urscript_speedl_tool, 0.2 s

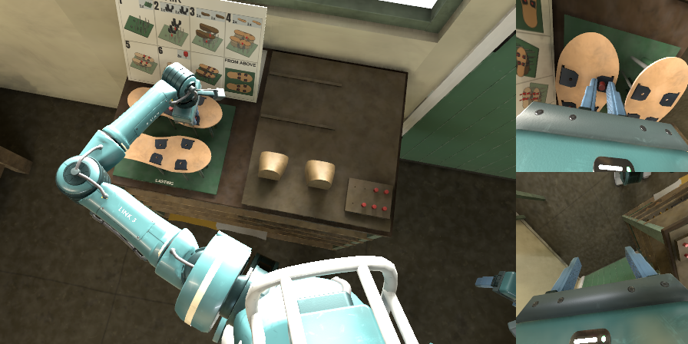R 560 913 -44, 1 100 -1, -88 1 48, 80. L -179 987 423, 0 100 0, -19 0 -98, 18. Base. Camera 1951, 0 97 26, 100 0 0

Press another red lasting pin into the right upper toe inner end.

speedl(in_tool([0.000, 0.000, 0.000, 0.00, 0.00, 0.00]), a=5) # right
rq_move(68) # right
speedl(in_tool([-0.001, 0.000, -0.004, 0.01, -0.01, 0.00]), a=5) # left
rq_move(196) # left
set_base([0.000, 0.000, 0.00])
